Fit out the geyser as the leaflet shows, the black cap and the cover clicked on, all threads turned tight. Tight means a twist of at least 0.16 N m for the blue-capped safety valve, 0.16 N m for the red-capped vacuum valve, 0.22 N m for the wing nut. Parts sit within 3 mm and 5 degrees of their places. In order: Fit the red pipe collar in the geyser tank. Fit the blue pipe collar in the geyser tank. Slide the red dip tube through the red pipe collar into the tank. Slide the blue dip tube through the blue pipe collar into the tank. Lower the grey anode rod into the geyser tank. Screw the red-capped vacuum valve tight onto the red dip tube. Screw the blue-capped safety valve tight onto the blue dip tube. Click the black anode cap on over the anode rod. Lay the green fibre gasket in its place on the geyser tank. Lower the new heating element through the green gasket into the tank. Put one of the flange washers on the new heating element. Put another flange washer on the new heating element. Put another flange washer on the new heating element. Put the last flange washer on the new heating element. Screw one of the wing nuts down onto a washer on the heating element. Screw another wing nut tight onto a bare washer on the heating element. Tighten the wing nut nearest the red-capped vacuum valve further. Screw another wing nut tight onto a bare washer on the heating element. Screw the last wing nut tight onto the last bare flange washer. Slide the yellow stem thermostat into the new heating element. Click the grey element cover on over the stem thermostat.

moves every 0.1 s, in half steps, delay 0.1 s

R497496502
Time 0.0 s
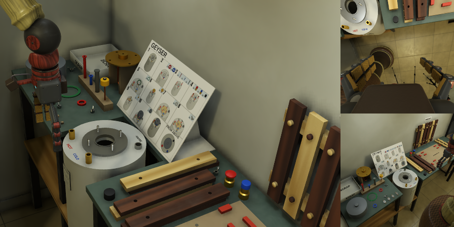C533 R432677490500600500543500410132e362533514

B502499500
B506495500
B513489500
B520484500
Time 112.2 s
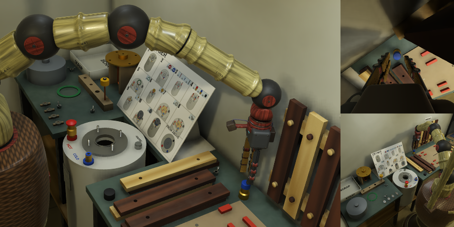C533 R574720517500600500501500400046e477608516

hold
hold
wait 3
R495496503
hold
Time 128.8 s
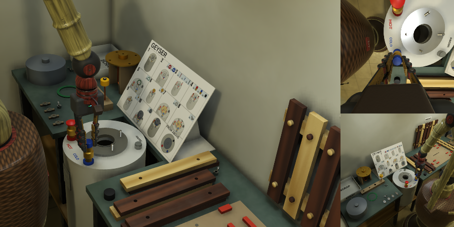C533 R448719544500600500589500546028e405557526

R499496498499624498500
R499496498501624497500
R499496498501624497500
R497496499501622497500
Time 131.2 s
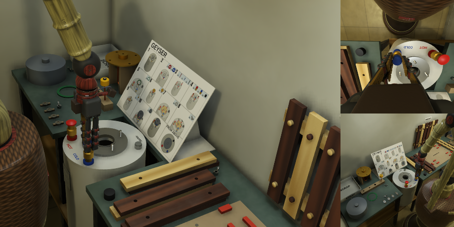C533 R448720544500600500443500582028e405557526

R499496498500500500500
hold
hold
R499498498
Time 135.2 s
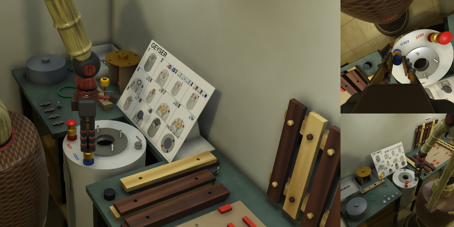C533 R448720544500600500485500599028e406556527

R499496498500526500500
R499496498499574498500
R499496498499610498500
R499496498499622498500
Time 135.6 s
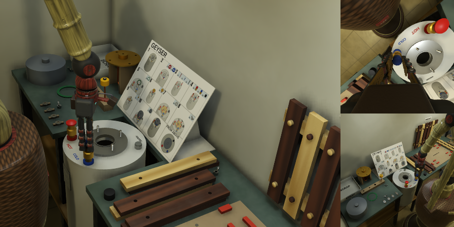C533 R448720544500600500530500595028e406556527

R499496498500622500500
R499496498500622500500
R499496498500624500500
R499496498500624500500
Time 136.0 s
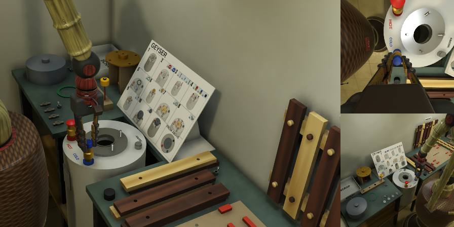C533 R448720544500600500589500547028e406556527

R499496498500624500500
R499496498499624498500
R499496498499624498500
R499496498499624498500
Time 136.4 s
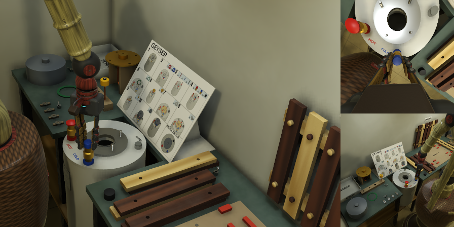C533 R448720544500600500591500459028e406557527

R497496499501624497500
R497496499501622497500
R497496499499622498500
R497496499500624500500
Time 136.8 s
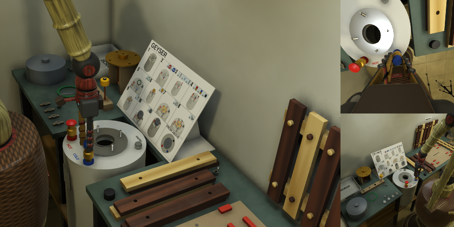C533 R448720544500600500526500403028e405557527

R497496499500624500500
R497496499499624498500
R497496499499624498500
R498496501500622500500
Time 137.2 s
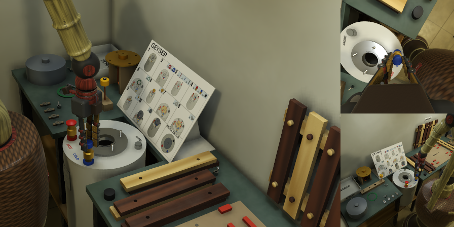C533 R448720544501600500440500420028e405557527

R498496501500622500500
R498496501500624500500
R498496501500624500500
R500496500502624499500
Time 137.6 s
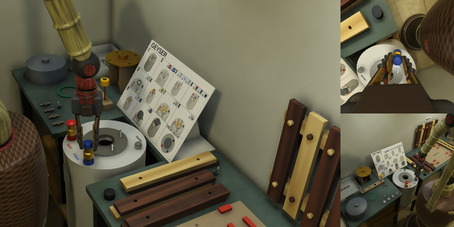C533 R448720544500600499400500508028e405557527

R500496500502624499500
R500496500499624498500
R500496500499596498500
R500496500499548498500
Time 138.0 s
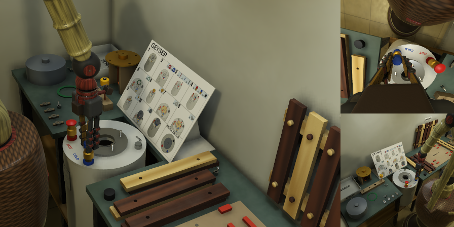C533 R448720544500600499434500575028e405557527

hold
hold
R500496500502500499500
hold
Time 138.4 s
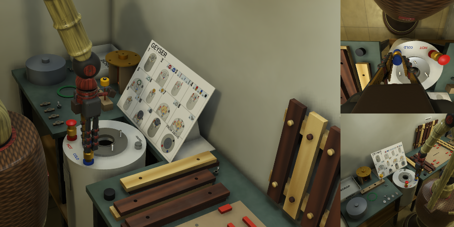C533 R448720544500600499443500582028e406557527

hold
hold
R500496500500498500510
R500496500500498500507
hold
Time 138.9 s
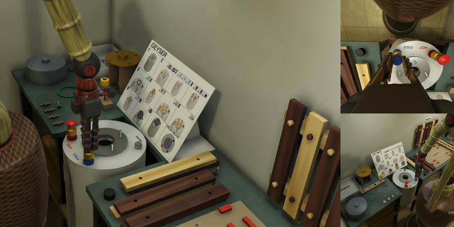C533 R448720544500600499444500583028e406557527

hold
hold
hold
R498498497502474499500
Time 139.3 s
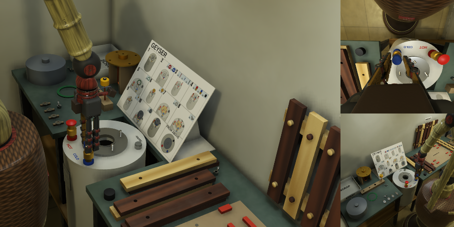C533 R448720544500600499443500582036e405557527

R498498497502426499500
R498498497500390500500
R499496498500378500500
R499496498500376500500
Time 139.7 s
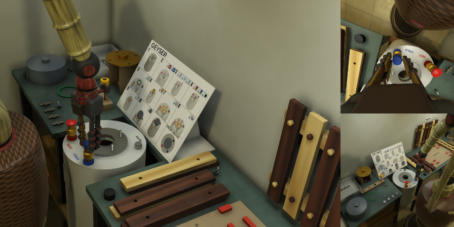C533 R448720544500600500413500549035e405557527

R499498498500376500500
R498498497500378500500
R498498497500378500500
R499496498500376500500
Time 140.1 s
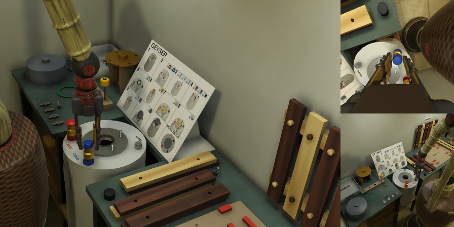C533 R448720544501600500412501452035e405557527

R499498498501376502500
R499498498499376503500
R501498497500378500500
R499496498500378500500
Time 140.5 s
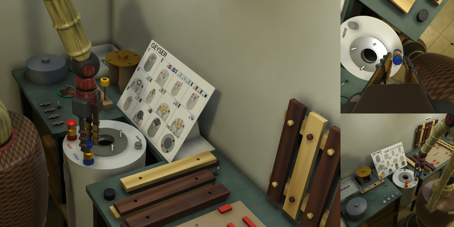C533 R448720544500600500472500404035e406557527

R498496497500376500500
R499498498500376500500
R499498498500376500500
R499498498500376500500
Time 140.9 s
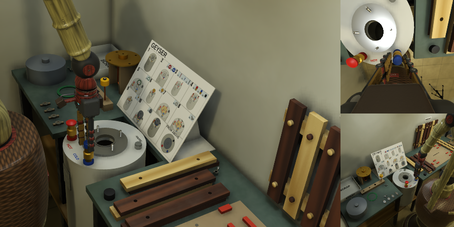C533 R448720544501600500557500418035e406557527

R498498497500378500500
R498498497500378500500
R499496498500376500500
R499496498500376500500
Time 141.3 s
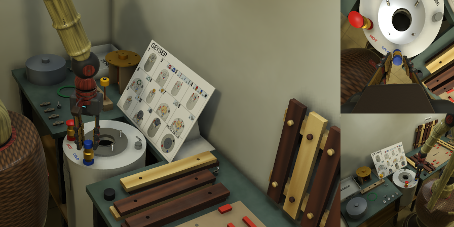C533 R448720544501600500600499493035e406557527

R499498498500378500500
R499498498500378500500
R501498497500376500500
R499498498500376500500
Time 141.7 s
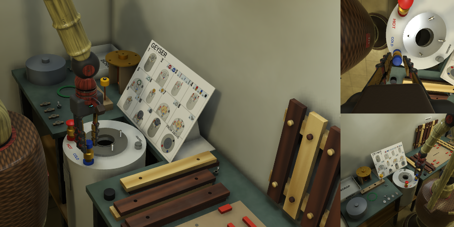C533 R448720544501600500568500574035e406556527

R499498498500376500500
R499496498500404500489
R499496498500452500500
hold
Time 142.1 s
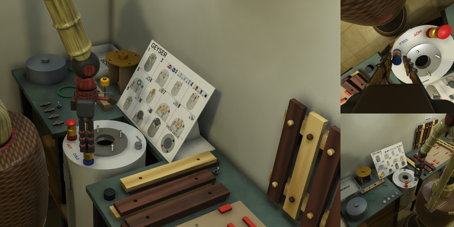C533 R448720544501600500491500600035e406556527

R498498497500498500500
hold
hold
hold
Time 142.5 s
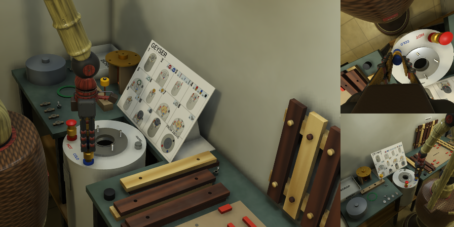C533 R448720544501600500485500599029e406556527

hold
R499498498500500500493
R499498498500500500504
R499498498500528500500
R499498498500576500500
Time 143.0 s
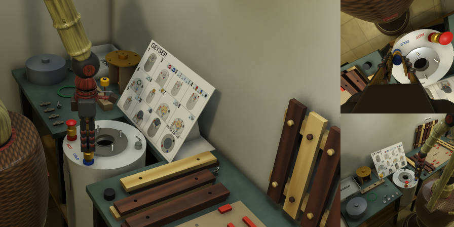C533 R448720544501600500492501600028e406556527

R499498498500610500500
R499498498500620500500
R499498498500622500500
R499498498500624500500
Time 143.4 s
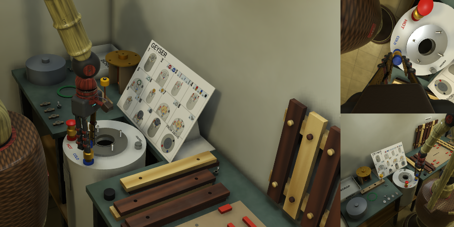C533 R448720544500600500568500573028e406557527

R499498498500624500500
R499498498500624500500
R499498498499624498500
R499498498499624498500
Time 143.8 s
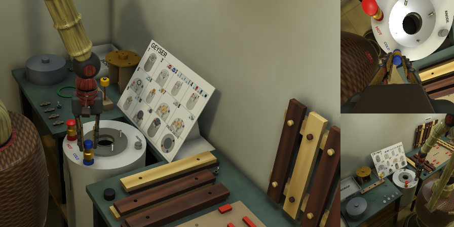C533 R448720544500600500600500492028e406557527

R499498498501622497500
R497498499501622497500
R497498499499624498500
R497498499499624498500
